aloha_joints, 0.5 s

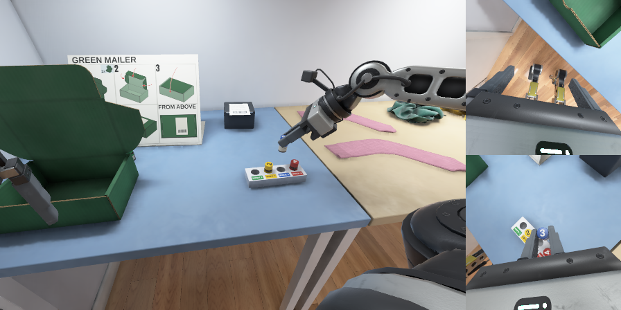R joints 59 113 -58 119 -62 49 -25, 376 -411 103, 57 31 -76, 48 -88 0, 21. L joints 155 13 -146 107 153 -61 42, 387 113 142, 0 0 -100, 0 -100 0, 110. Torso joints 301. Base. Head -36 35. Camera 111 -52 351, 66 -48 -57, -59 -81 0
[2.713, 0.233, -2.553, 1.870, 2.663, -1.069, 0.729, 1.00, 1.023, 1.965, -1.008, 2.080, -1.091, 0.863, -0.444, 0.19, 0.301, 0.000, 0.000, 0.000, -0.627, 0.610]

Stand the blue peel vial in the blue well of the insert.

[2.714, 0.233, -2.553, 1.871, 2.663, -1.069, 0.729, 1.00, 1.055, 1.963, -1.149, 2.087, -0.973, 0.858, -0.754, 0.12, 0.301, 0.000, 0.000, 0.000, -0.626, 0.610]
